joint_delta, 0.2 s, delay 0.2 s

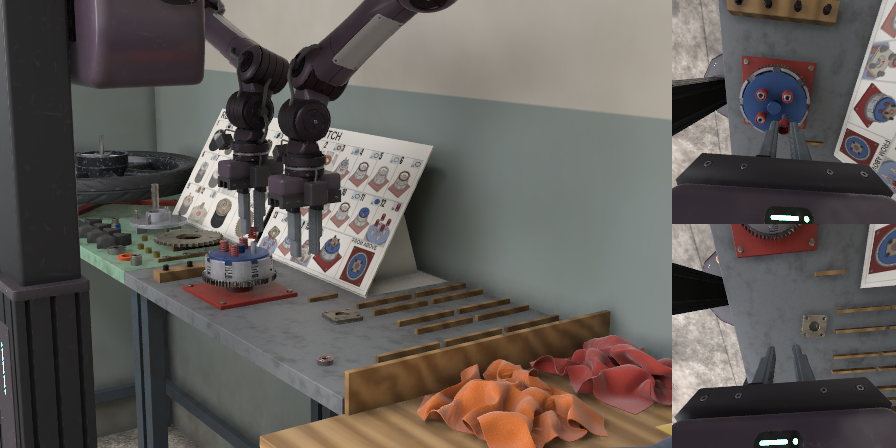R joints 89 32 -128 124 -57 -22 86, 288 -127 132, 0 0 -100, 100 0 0, 24. L joints 76 29 -111 117 -70 -24 86, 305 85 129, 0 0 -100, 100 0 0, 15. Torso joints 879. Base. Camera -521 -1466 508, 53 82 -21, 84 -54 0

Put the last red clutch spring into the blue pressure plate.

L493499496487509496487496 B500500500
